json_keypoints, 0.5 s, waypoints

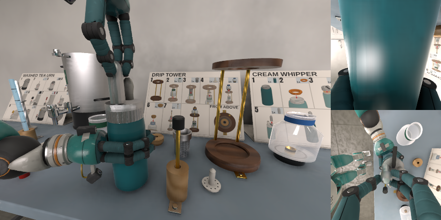R 419 103 254, 0 -1 -100, 100 -4 0, 16, tips 0 -17 145, 12 18 146, -12 13 146. L 457 61 101, 35 -94 -1, 94 35 1, 33, tips 0 27 144, 12 -24 145, -12 -23 145. Base. Head 3 14. Camera 196 5 236, 97 5 -25, 5 -100 0
{"right": {"points": [419.1, 104.5, 374.1, 401.4, 103.5, 254.0, 437.3, 102.0, 254.1], "thumb": [0.0, -17.4, 144.9], "index": [11.5, 17.9, 146.4], "middle": [-11.5, 13.4, 145.5]}, "left": {"points": [415.4, 173.7, 101.5, 482.3, 70.6, 101.1, 432.7, 52.0, 100.6], "thumb": [0.0, 26.6, 143.8], "index": [11.5, -23.5, 144.7], "middle": [-11.5, -23.2, 144.9]}, "base": [0.0, 0.0, 0.000], "head": [0.051, 0.251]}

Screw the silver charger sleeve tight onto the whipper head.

{"right": {"points": [418.9, 105.3, 373.8, 414.7, 113.8, 253.7, 423.1, 94.1, 253.9], "thumb": [0.0, 1.9, 136.4], "index": [11.5, 0.8, 140.4], "middle": [-11.5, 3.6, 142.1]}, "left": {"points": [415.2, 172.6, 101.4, 475.3, 67.0, 100.4, 439.5, 53.5, 100.1], "thumb": [0.0, 1.7, 133.9], "index": [11.5, -15.4, 143.6], "middle": [-11.5, -13.8, 143.7]}}
